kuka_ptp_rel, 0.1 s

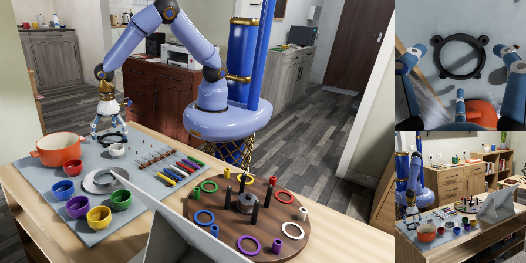R joints 14 40 -22 105 21 40 -92, 455 -234 47, -1 0 -100, 71 70 -1, 123, tips 0 -70 147, 60 35 147, -60 35 147. Torso joints 462. Base. Camera 997 620 531, -72 -54 -44, -62 79 6

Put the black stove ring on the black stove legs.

PTP_REL {A1 0.20, A2 0.62, A3 0.35, A4 0.00, A5 0.25, A6 -0.65, A7 -0.13}
GRIP(123.8)
